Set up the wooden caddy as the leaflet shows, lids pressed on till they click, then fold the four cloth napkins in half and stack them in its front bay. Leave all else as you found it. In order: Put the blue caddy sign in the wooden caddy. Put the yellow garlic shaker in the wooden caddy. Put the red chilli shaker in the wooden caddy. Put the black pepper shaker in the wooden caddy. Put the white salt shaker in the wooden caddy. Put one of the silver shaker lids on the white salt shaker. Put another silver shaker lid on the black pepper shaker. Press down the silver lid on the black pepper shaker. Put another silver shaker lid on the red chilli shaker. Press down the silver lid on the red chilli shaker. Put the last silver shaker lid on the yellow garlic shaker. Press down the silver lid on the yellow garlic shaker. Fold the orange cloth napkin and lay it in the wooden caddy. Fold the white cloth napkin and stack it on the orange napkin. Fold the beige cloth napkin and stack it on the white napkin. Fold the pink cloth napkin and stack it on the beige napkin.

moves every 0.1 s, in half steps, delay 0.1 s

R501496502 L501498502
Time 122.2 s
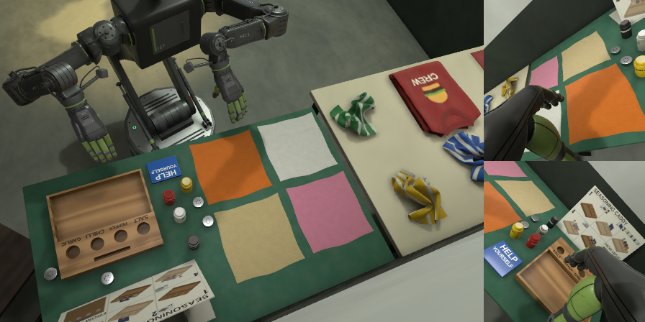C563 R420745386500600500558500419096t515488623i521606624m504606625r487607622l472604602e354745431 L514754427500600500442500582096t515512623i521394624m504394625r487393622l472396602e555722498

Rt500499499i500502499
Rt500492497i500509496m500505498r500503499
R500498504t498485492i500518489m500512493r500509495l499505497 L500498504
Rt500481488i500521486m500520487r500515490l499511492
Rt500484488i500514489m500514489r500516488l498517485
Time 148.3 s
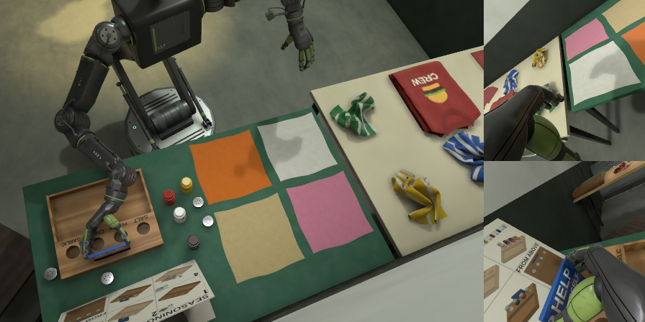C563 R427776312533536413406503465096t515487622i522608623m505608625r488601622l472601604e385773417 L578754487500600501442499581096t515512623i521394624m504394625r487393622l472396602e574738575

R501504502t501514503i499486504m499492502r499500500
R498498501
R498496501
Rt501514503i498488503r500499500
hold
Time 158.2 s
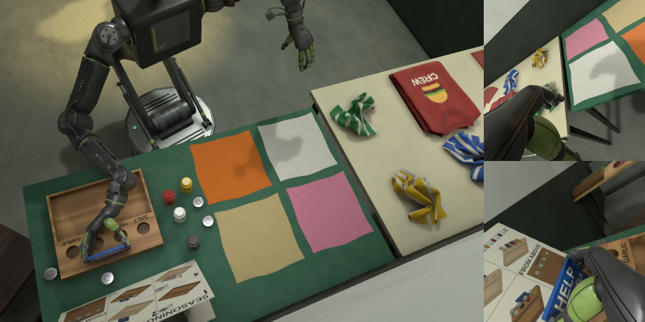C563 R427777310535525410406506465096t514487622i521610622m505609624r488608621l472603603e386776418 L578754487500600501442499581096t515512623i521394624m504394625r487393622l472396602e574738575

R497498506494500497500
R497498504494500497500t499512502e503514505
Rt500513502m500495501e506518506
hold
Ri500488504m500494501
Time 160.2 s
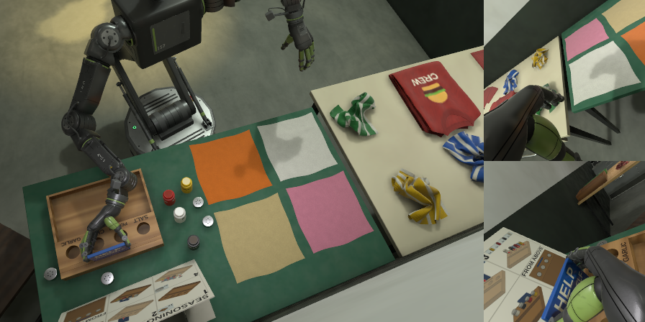C563 R427778310535521409406501465096t515487622i521610622m504609624r488608621l472603603e387781421 L578754487500600501442499581096t515512623i521394624m504394625r487393622l472396602e574738575

R502500504499500503500
R501500502499500503500
R501502502
R499504503
R499504503
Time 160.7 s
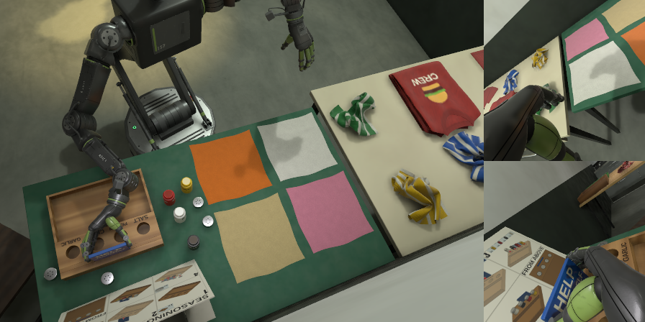C563 R427779311534521408406499465096t515487622i521610622m504608624r488608621l472603603e387782421 L578754487500600501442499581096t515512623i521394624m504394625r487393622l472396602e574738575

R499502503
R499502503
R501502502
R501502502
R499502503
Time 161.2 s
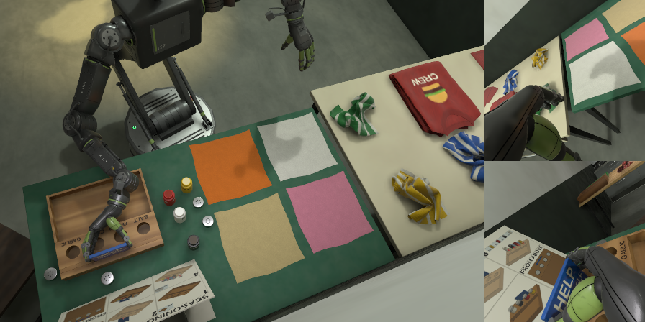C563 R427780311534521408406499465096t515487622i521610622m504608624r488607621l472603603e388782421 L578754487500600501442499581096t515512623i521394624m504394625r487393622l472396602e574738575

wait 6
Rt499510502i499490503m501496501r499496502
hold
hold
Rr500493502
R500500500
R500502500
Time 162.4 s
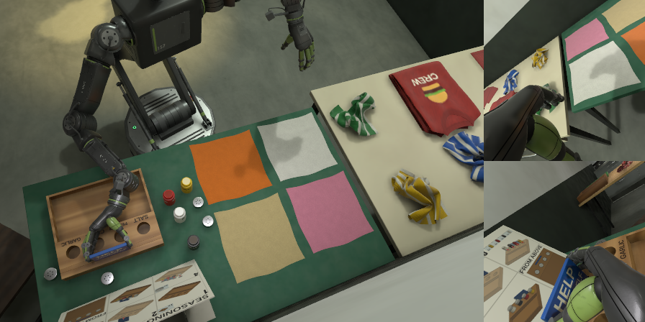C563 R427781311534521408406499465096t515487622i520610622m504608624r487607622l472603603e388783421 L578754487500600501442499581096t515512623i521394624m504394625r487393622l472396602e575738575

R499502503
R499504503
R500504500
hold
R501502502t497510502r501494502e507512505
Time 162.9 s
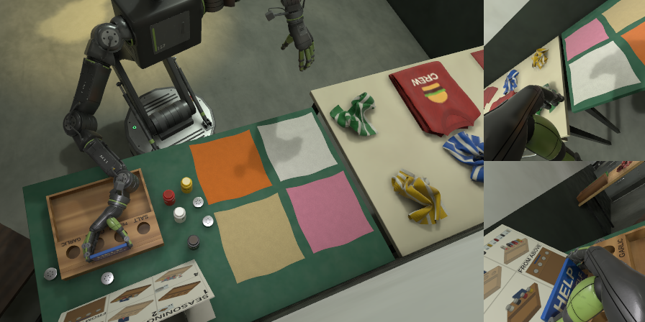C563 R427782311534521408406499465096t516487622i520610622m504608624r487607622l472603603e388783421 L578754487500600501442499581096t515512623i521394624m504394625r487393622l472396602e574738575

hold
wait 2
Rt499508502i500492503r500495501
Rt500503501i500497501m500499500r500498500
Rt500499500i500501499m500501499r500501499l500501499
Rt500498500i500503498m500504498r500504498l500503498
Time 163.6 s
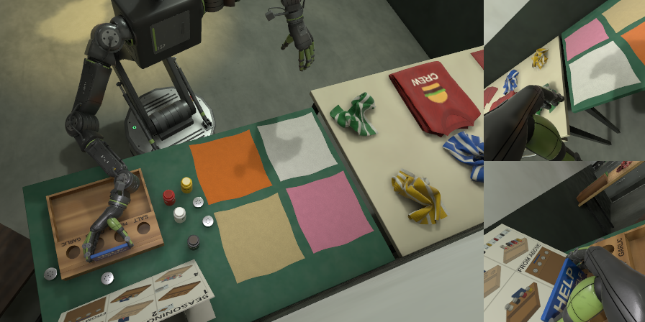C563 R427783311534521408406499465096t515484621i521610621m505609624r488608621l472603603e389785422 L578754487500600501442499581096t515512623i521394624m504394625r487393622l472396602e574738575

R498498501t500497499i500506497m500506497r500506497l500506496
Rt501491494i500511493m500509495r500509495l500508494
Rt501491493i500507496m499504498r500505497l500506496
Rt500496497i499500500m499500500
Rt500501500i500495503
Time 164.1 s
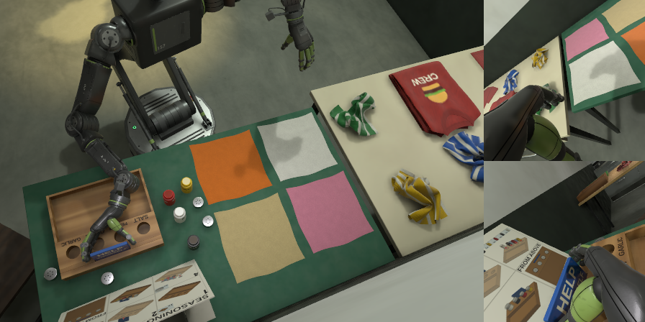C563 R427783311534521408406499465096t515475616i521618617m504616620r488616617l472613596e389785422 L578754487500600501442499581096t515512623i521394624m504394625r487393622l472396602e574738575

Rt498504502m500499500
Rt500502501
Rt501501501
hold
Rt500501500
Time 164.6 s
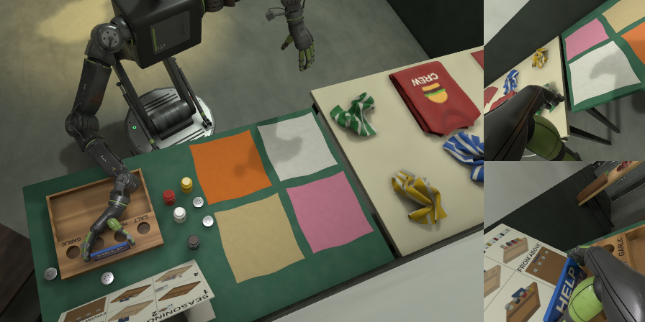C563 R427783311534521408406499465096t516478618i521615619m504615620r488616617l472612596e389785422 L578754487500600501442499581096t515512623i521394624m504394625r487393622l472396602e575738575

hold
hold
hold
R497478511505500502500
R495458523512500505500
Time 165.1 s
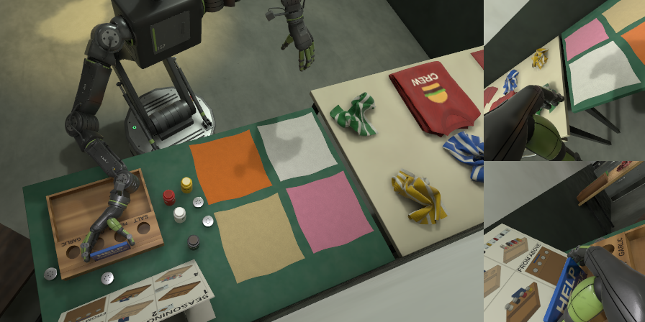C563 R427780312534524409406499465096t515479618i521615619m504615620r488616617l472612596e388784422 L578754487500600501442499581096t515512623i521394624m504394625r487393622l472396602e574738575

R493440533517500506500
R496438539523500508500t500504503i500496503m500495503r500494503l500496503
R506448540526496511500
R517462539526490513500i500495503m500495503l500496503
R523470538527488515500t500503501i500497501m500499500
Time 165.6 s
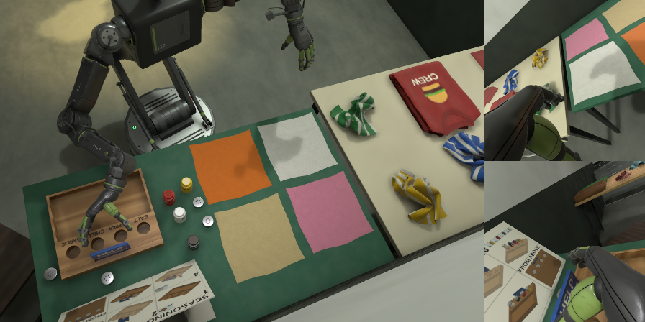C563 R428769322534544417408499461096t515483621i521611621m504610623r488611619l472609599e384778420 L578754487500600501442499581096t515512623i521394624m504394625r487393622l472396602e574738575

R528472539527488515500t500510503i500495502m500498501e506472485
R536474540526486513500t500503501i500498501m500499500
R539476542524486514500t500506502i500496502m500498501
R545480544524488514500t500510502i500494502m500496501
R547482543527488515500t500496498i500502499m500501500
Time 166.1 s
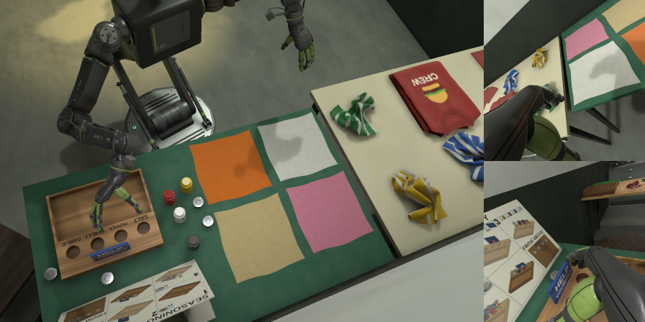C563 R440763335535569437414497448096t515494624i521604624m504607624r488610620l472607600e389772416 L578754487500600501442499581096t515512623i521394624m504394625r487393622l472396602e574738575

R548486542527486515500t500492498
R548486542526486513500
R548490542526488513500e543474483
R548492542525488516500t500503502i500497502m500497502r500497502l500497502
R548496542521484518500t500507502i500498501m500499500
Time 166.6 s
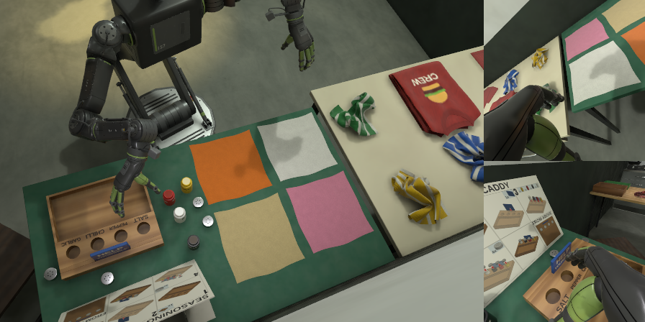C563 R452762346531585458421499438096t515485622i521609623m504609624r488610620l472607601e401765411 L578754487500600501442499581096t515512623i521394624m504394625r487393622l472396602e574738575

R549500539519482517500t500503501i500497501m500497501e521460488
R547506540517482518500e501432486
R543510540518484520500m500499501e505432488
R546516541518482520500e520442491
R550520541518482520500t500499500e527450494
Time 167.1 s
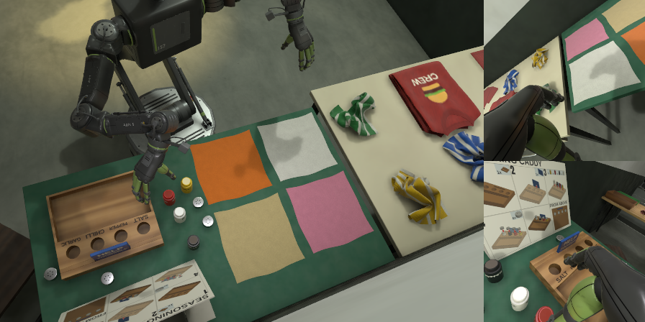C563 R465765358519596478433496425096t515488623i521602626m504607625r488607622l472604602e406751408 L578754487500600501442499581096t515512623i521394624m504394625r487393622l472396602e574738575

R552524540517482518500e535464497
R552526540517482518500e543476499
R549528539517482518500e546480500
R545528537516484516500e544488501
R537524530511488512500e538496502
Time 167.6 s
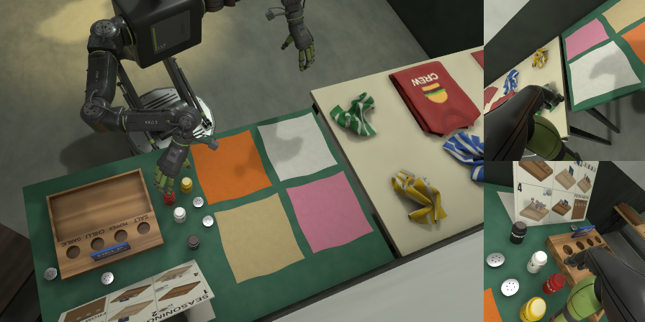C563 R480774370503600497448499414096t515488623i521602626m504607625r488607622l472604602e417744408 L578754487500600501442499581096t515512623i521394624m504394625r487393622l472396602e574738575

R528516521509490509500e529490502 Le500500500
R513508511e513490502
hold
R496498500500500500500
hold
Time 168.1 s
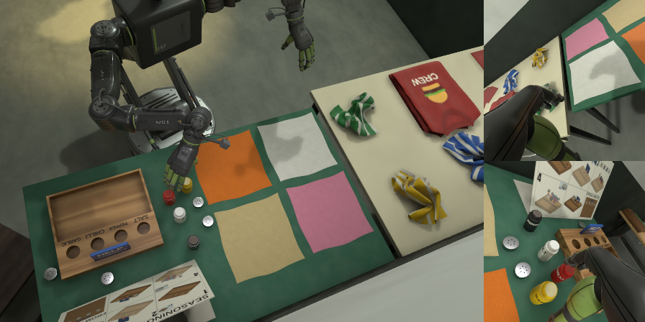C563 R483776373500600500451500413096t515488623i521602626m504607625r488607622l472604602e421743408 L578754487500600500442499581096t515512623i521394624m504394625r487393622l472396602e574738575

hold
Rr500498500
R498498501i501504499m501500500r499479501l500492504
Ri502504499r500448487l503463506
Ri503504499m502500500r502438457l507439486
Rr502460448l506447457
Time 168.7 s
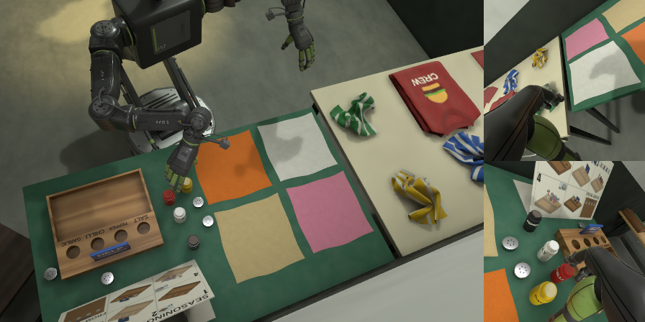C563 R483776373500600500451500413096t515488623i523605624m506607625r489544593l477550599e421743409 L578754487500600500442499581096t515512623i521394624m504394625r487393622l472396602e574738575

Rr502487464l504476454
hold
Rl500501494
Rt500505501i500494501m500494500r500501496l500500497
R497502499t500512501i500488501m500488500
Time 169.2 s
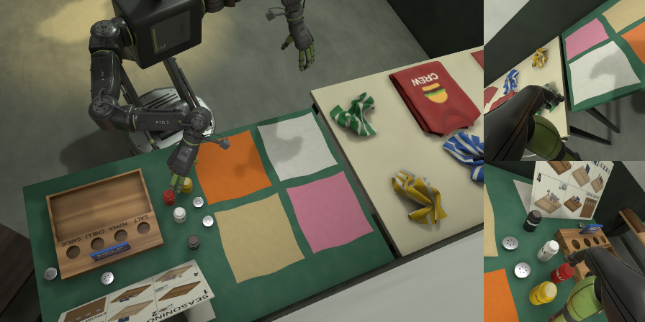C563 R483776373500600500451500413096t515491624i524601626m506603625r490540567l478539560e421743409 L578754487500600500442499581096t515512623i521394624m504394625r487393622l472396602e574738575

R497504499t500513501i500489500m500488500e496494500
R496508497t500513500i500493499m500488500e496492500
R496510497t500512500i500491499m500488500e496492500
R495514498t500511500i500488500m500488500e497498499
R496512500t500505500i500498500m500498500e497496499
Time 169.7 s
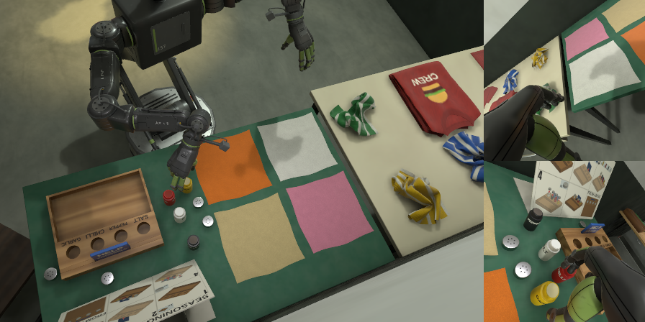C563 R482779372500600500451500413057t515511624i524583625m506583625r490541566l478539559e420741408 L578754487500600500442500581096t515512623i521394624m504394625r487393622l472396602e574738575

R496516500t501514499i499495500m500495499r500500498l501500498e497498499
R496514500t500502500i500498500m500498500r500499500l501500500e496494500
R498508501t500511499i500491499m500492499r500500498l500500499e500492500
R498506501t499495500i500498500m500499500r500500501l500500501e498492501
Rl500500501e498494501
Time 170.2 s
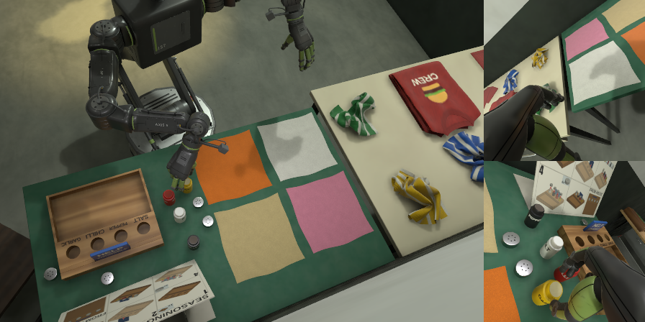C563 R482782372500600500451500413043t515520624i523578625m506578624r490540565l479539558e419739408 L578754487500600500442500581096t515512623i521394624m504394625r487393622l472396602e574738575

Rm500502501
hold
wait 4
R497500499
hold
hold
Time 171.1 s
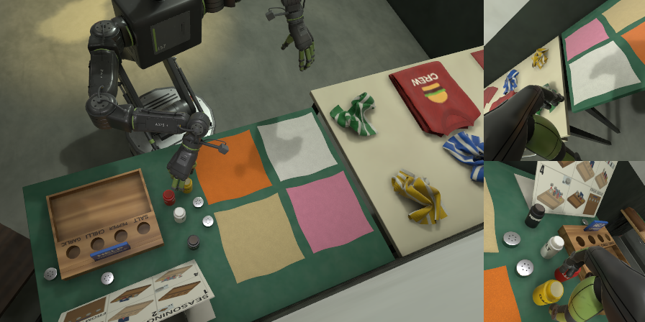C563 R482782372500600500451500413052t514513624i523580625m506580625r490540566l479539559e419739408 L578754487500600500442499581096t515512623i521394624m504394625r487393622l472396602e575738575

hold
R498500501
R498506501
R496510502
R496510502501500497500
R498510501
